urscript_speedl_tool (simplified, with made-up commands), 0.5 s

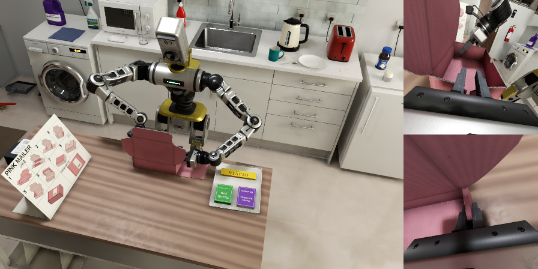R -304 1336 1347, -12 84 -54, -98 0 21, 10. L -95 1305 1337, -95 16 25, 26 1 97, 21. Base. Camera 1373, 2 65 76, 100 -3 0

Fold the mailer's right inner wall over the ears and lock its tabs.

right: speedl(in_tool([-0.008, -0.001, 0.009, 0.00, 0.00, 0.00]), a=5)
right: rq_move(234)
left: speedl(in_tool([0.000, 0.000, 0.000, 0.00, 0.00, 0.00]), a=5)
left: rq_move(204)
set_base([0.000, 0.000, 0.000])
